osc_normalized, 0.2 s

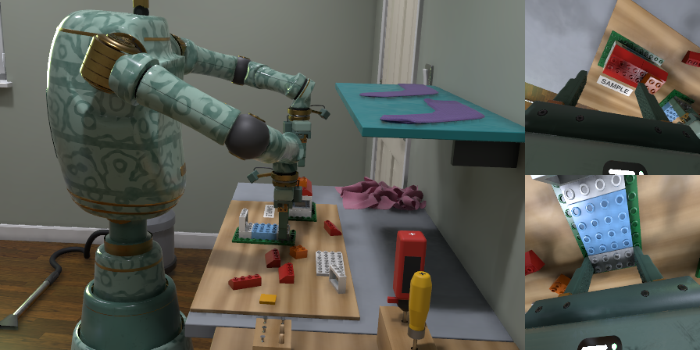R 408 -2 36, 1 0 -100, 3 100 0, 63. L 438 271 160, 0 1 -100, 24 -97 -1, 78. Base. Camera 432 -1426 551, -6 97 -25, 100 6 2

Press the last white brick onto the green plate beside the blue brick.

[0.000, -0.006, -0.025, 0.000, 0.000, 0.000, 0.04, 0.000, 0.000, 0.000, 0.000, 0.000, 0.000, -0.42, 0.000, 0.000, 0.000]
